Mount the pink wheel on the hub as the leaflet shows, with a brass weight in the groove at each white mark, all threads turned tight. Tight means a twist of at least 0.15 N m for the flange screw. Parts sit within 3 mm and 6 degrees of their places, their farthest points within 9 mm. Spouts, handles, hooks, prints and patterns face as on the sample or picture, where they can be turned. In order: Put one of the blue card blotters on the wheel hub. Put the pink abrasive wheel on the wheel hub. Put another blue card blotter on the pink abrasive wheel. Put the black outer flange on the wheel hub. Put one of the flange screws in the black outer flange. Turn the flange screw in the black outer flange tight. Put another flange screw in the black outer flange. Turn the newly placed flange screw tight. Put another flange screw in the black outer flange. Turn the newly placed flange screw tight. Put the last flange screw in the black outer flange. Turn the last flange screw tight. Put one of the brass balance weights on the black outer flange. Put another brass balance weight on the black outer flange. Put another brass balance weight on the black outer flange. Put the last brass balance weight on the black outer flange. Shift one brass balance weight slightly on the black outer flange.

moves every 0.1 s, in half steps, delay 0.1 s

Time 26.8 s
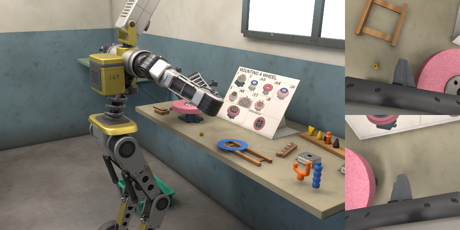C517 R548635683538587530559503419000e537594593 L513633752542587527559497419000e445582795

R532506380494516503500 L558490596500502502500
R532506380494516503500 L558490596500502502500
R532506382495514505500 L556488597500502502500
R530504392495514505500 L550490585
R526504407496512503500 L544492572500500502500
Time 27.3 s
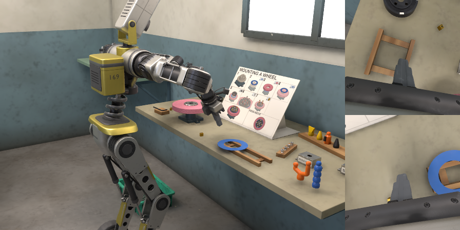C517 R556637651538590522547502411000e521564569 L529631779540588526558498419000e443578797

R518504434498508500500e466456489 L532494552
R510502460498506500500e479478493 L519496531e512492496
R505500481 L508498515e506494499
Le502498500
hold
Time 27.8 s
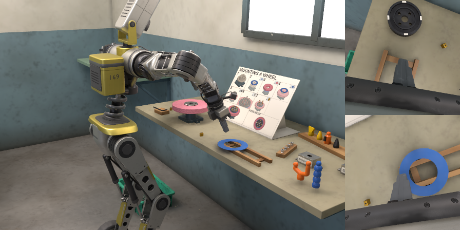C517 R561637632538591516539500408000e513552566 L538629794539589526558499418000e446577796

hold
R500500500500500500540
hold
hold
hold
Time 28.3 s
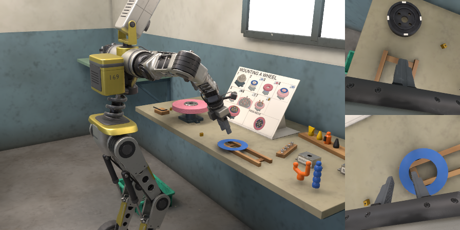C517 R561638632538591516539500408040e513552566 L538629794539588526558499418000e446577796

hold
R500504500
R500510500
R502524500
R504534501
R504538501500498502500
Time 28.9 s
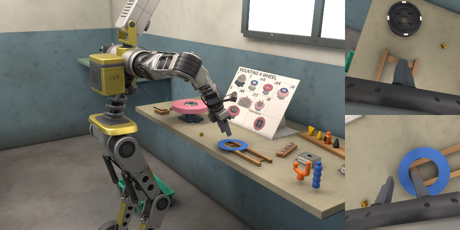C517 R561641632538591516539500408040e514553567 L538629794539588526558499418000e446577796

R502534502
R502526500
R500518500
R500510500
R500506500
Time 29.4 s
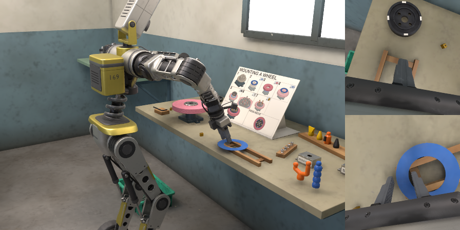C517 R562649632537592516540501408040e517558567 L538629794539588526558499418000e446577796

hold
hold
hold
R500500500500500500486
hold
hold
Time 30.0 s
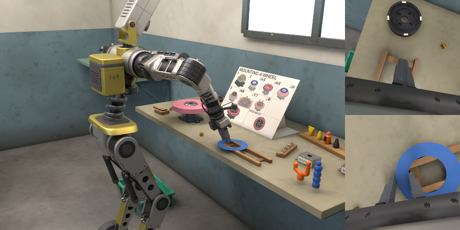C517 R562649632537592516540500408027e517559568 L538629794539588526558499418000e446577796

R500500500500500500497
R500496500
R500490500
R501476506500498500500
R500458514500494500500
R500438526500490500500
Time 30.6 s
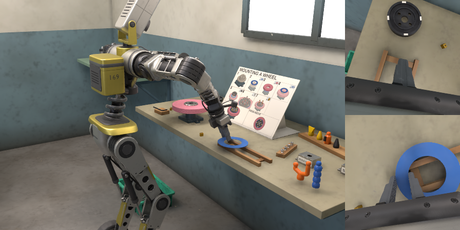C517 R562645633537592517541501409027e517558567 L538629794539588526558499418000e446577796

R500418540500484500500
R499410557500478500500
R499414571500474500500
R495432586500472500500
R489456601500472500500
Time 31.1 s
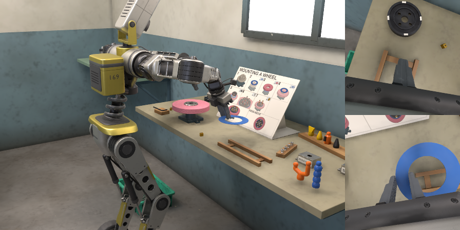C517 R561625645534591522555500416027e517558568 L538629794539588526558499418000e446577796

R481478610500474500500
R472492616500474500500
R460498618500474500500e572590608
R451500617500474500500
R443500612502472498500
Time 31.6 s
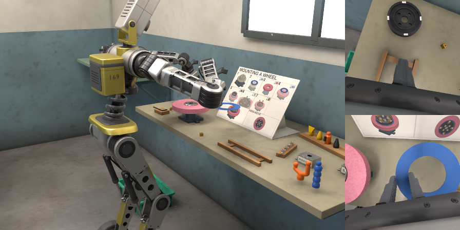C517 R554619678526592531576500435027e537585588 L538629794539588526558499418000e446577796

R432502608502472500500
R425500601500474500500
R418500596500474500500
R411502589502472500500
R405504582502472500500
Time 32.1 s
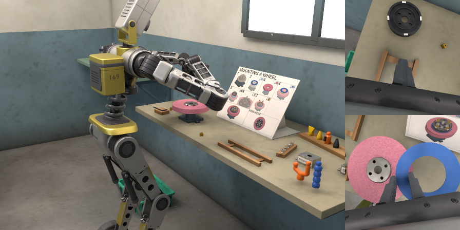C517 R534619706518591536590500456027e547597620 L538629794539588526558499418000e446577796

R410508571500474500500
R420516557500476500500
R441520540500482502500
R463520522502488502500
R483514511
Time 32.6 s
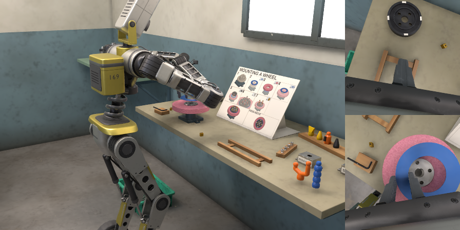C517 R514623722510591539597500476027e544601644 L538629794539588526558499418000e446577796

R492506503500498500500
R498502500
hold
R502500500
hold
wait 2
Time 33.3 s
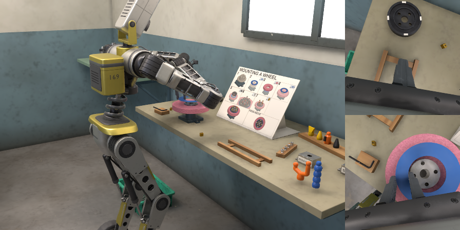C517 R513624722509591540597500478027e543602645 L538629794539588526558499418000e446577796

R502500500
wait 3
R500502500
R500506500
R500512500500500502500
R498514500
R500512500
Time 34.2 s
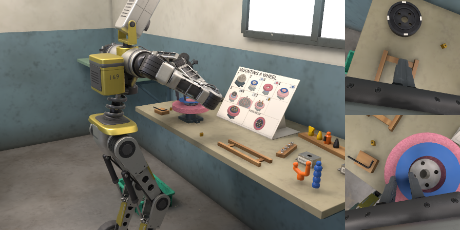C517 R513626722509591540597501477027e543603644 L538629794539588526558499418000e446577796

R500510500
R500508500
hold
R500502500
hold
hold
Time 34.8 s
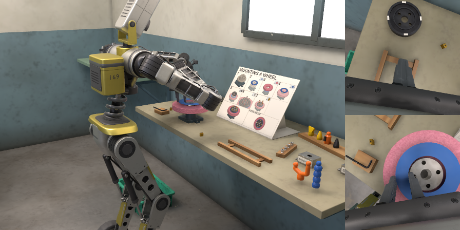C517 R513628723509591540597501478027e543604643 L538629794539588526558499418000e446577796

hold
hold
hold
R498500500
hold
hold
hold
R500500500500500500509
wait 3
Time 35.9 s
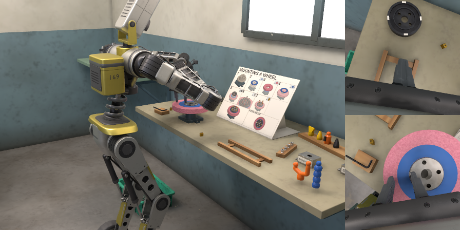C517 R513628723509591540597501478036e543604643 L538629794539588526558499418000e446577796

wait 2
R500494500
R502488498
R505476493
R514468486498502500500
R530466469496504503500
R545470450494506503500
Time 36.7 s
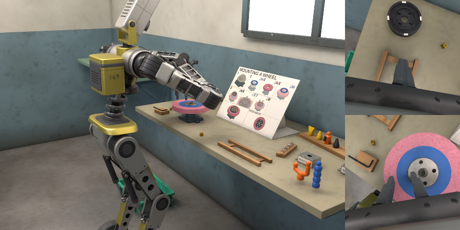C517 R514623721509591540597501477036e544602643 L538629794539588526558499418000e446577796

R560482432494506503500
R571492422494506503500
R574498418492506503500
R574502418492508503500
R571512422492508503500
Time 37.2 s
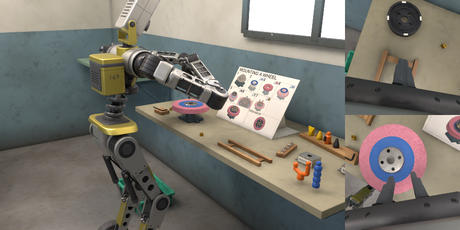C517 R530619703508594534596502472036e547596621 L538629794539588526558499418000e446577796

R566524427492508503500
R555536439492508501500
R541542453494506501500
R526538472496504501500
R514528486496502501500
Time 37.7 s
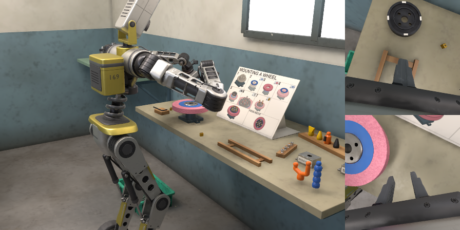C517 R546626685508596528594503465036e542592600 L538629794539588526558499418000e446577796

R505514493
R502504498
hold
hold
B504500500
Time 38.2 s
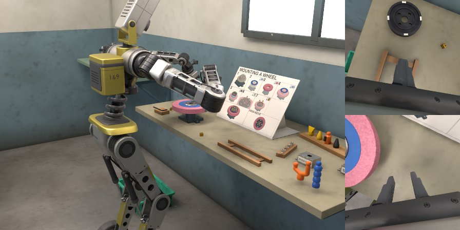C517 R548630682508596526593502464036e541592598 L538629794539588526558499418000e446577796

B517500500
B532500500
B540500500
L502504502 B538500500
B527500500
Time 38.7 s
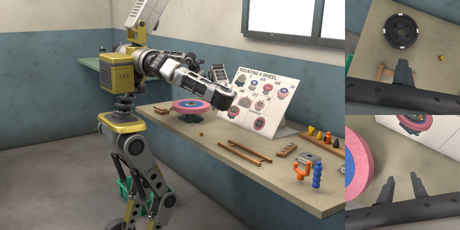C517 R560630690508596526593502464036e550592604 L550629801539588526558499418000e456577802

hold
hold
hold
hold
hold
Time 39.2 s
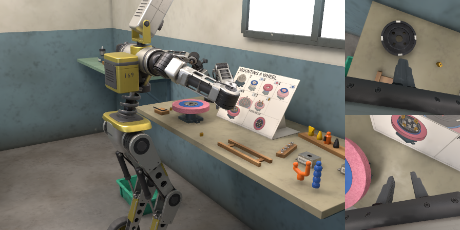C517 R563630692508596526593502464036e556592607 L553629803539588526558499418000e462577805

hold
L507504507500502500540
L517510518500506500540
L531520532500514502540
L543528544500518502540
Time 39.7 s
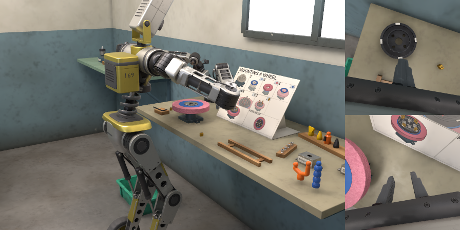C517 R563630692508596526593502464036e556592607 L555630805539588525556499417000e463577805

L548532551500520502540
L548530551500520502540
L536520539500516500540
L522512523500510500540
L510506511502504500524
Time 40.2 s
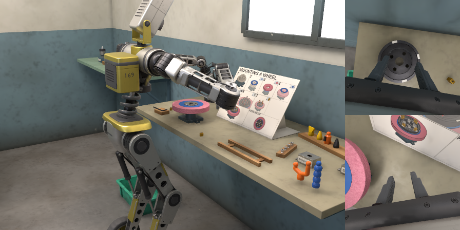C517 R564630692508596526593502464036e556592607 L567638818541589518541500409073e473580800

hold
hold
hold
L500508500
L500516502
L500530502498500498500
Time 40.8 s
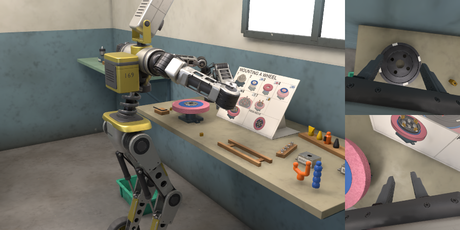C517 R563630692508596526593502464036e556592607 L568639818541589518540500408082e474581799

L500538502
L500534500
L500526500
L500516500
L500508502
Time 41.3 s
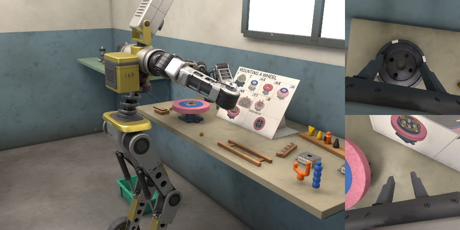C517 R563630692508596526593502464036e556592607 L568647818542589517540499408082e475585797

hold
hold
hold
L500500498500500500460
L500500498500500500460
L500500500500500500460
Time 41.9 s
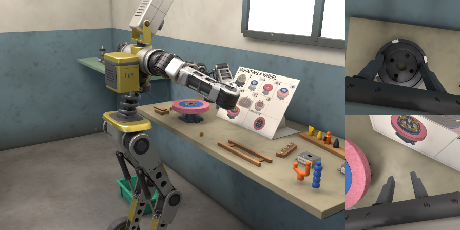C517 R563630692508596526593502464036e556592607 L568648819542589517540499408082e475585797

L502500502500500500490
L502496502500500500490
L502490502500500500490
L499474496
L496450488
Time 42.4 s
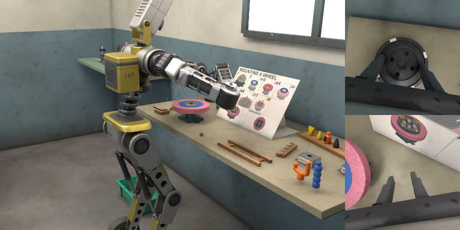C517 R563630692508596526593502464036e556592607 L568648819542589517539499408077e475585797

L492422475502504498500
L486400460502508498500
L479392447500508498500
L476396435500508498500
L470414424500510500500
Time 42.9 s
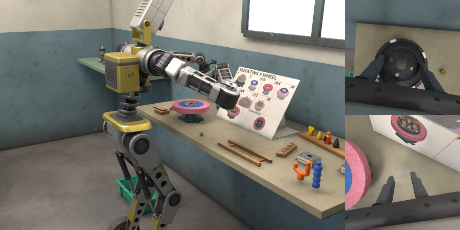C517 R564630692508596526593502464036e556592607 L565629810542589516536500407077e469577802

L466436410500510500500
L460460397500510498500e481484509
L456480387500510498500e487488506
L453490380500510500500e494496503
L451494380500510500500e508500497
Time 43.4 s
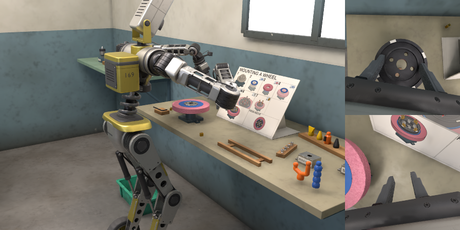C517 R564630692508596526593502464036e556592607 L555616786544589512527500404077e464571805

L453494378500510498500e517498493
L451496380500510498500e525498490
L453494378500510500500
L453494380500510500500
L453496380498510500500
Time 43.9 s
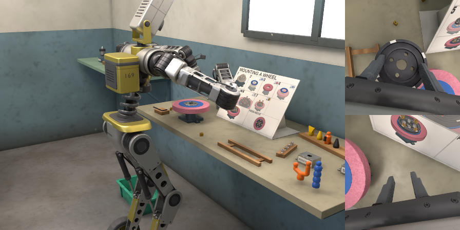C517 R564630692508596526593502464036e556592607 L543616757545589509520500402077e469571803

L451500382498510500500
L455506392500510500500
L463516409500510500500
L474520435500508498500
L482518462
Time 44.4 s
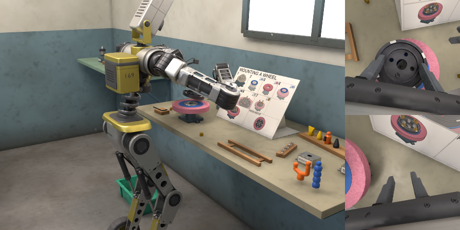C517 R564630692508596526593502464036e556592607 L530618724545589505510500400077e486574791

L491510481500502500500
L497502492
hold
hold
L498496500500500498500
L498496500499502496500
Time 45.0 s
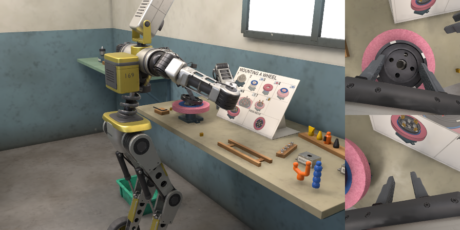C517 R564630692508596526593502464036e556592607 L527622719545589504508500400077e490577788

L498496500499504492500
L498498500500504490500
L496498501500504488500
L496498499500504488500
L496498499500504488500
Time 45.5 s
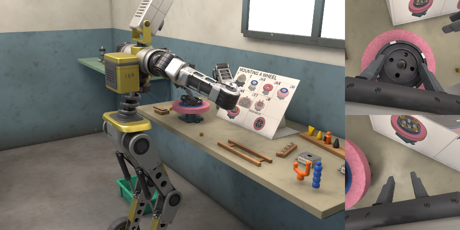C517 R564630692508596526593502464036e556592607 L527622719550586502505500400077e488578789

L496498499500506488500
L496498501500506488500
L496498501500504488500e491498509
L496498499500504488500
L496496499500504488500
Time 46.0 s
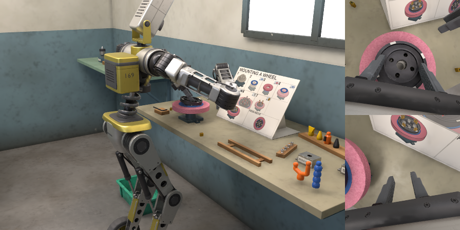C517 R564630692508596526593502464036e556592607 L526623719560580499500499400077e485579791

L496498501500504490500
L496498501501504492500
L498502498501504494500
L498504498499502496500
L498504500
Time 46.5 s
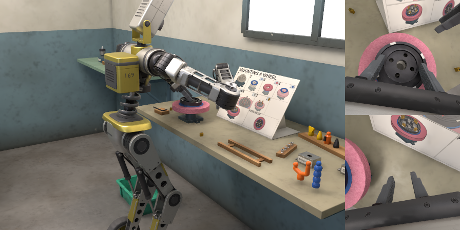C517 R564630692508596526593502464036e556592607 L526624719567574497496500400077e483581792

L498504500
L498504500
L498502500
hold
hold
L498496500500500500500
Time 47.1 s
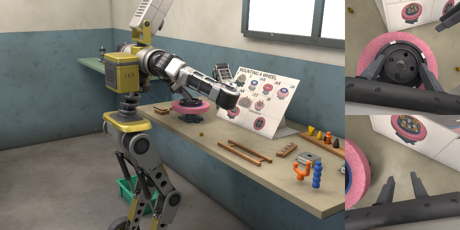C517 R564630692508596526593502464036e556592607 L526625719568574497496499400077e483582792

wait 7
R500500500500500500485 L500500500500500500510
L500500500500500500505
hold
hold
R502500498 L498500500
R508500489 L498498500
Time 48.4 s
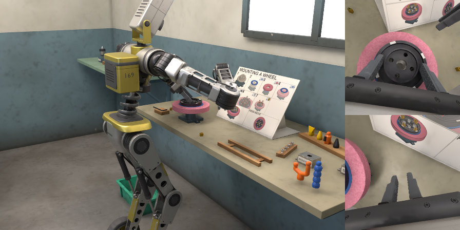C517 R564630692508596526593502464021e556592607 L526625719568573497496499400082e483582792

R522502474498500500500 L500494502
R543506453494500501500 L502488516498496502500
R561508434492500503500 L503484534499490504500
R576510417492500503500 L506488562499484506500
R584510406490500502500 L507494586499480506500
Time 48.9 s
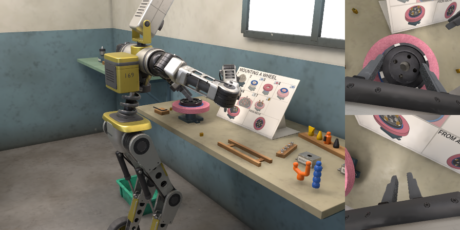C517 R572631682507597523593502464021e553588600 L526623722567575499499499400082e480580795

R588510403490500502500 L508502606497474507500e420476547
R588510403490500502500 L506508614497472509500
R588512403488500502500 L500508617498470510500
R588510403488500504500 L490508617498470510500
R588510403490502504500 L475510613499470508500e414484521
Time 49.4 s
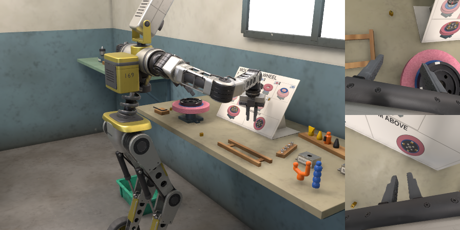C517 R593634659505599515593501464021e549581592 L528623747561579511520498402082e459575806

R586512404490500502500 L462510609499470508500e413482516
R588512405488500500500 L454512606498470510500
R587512407488500502500 L451514603498472510500
R576514417490500502500 L455520588497474509500
R562516432492500501500 L464524568499478506500
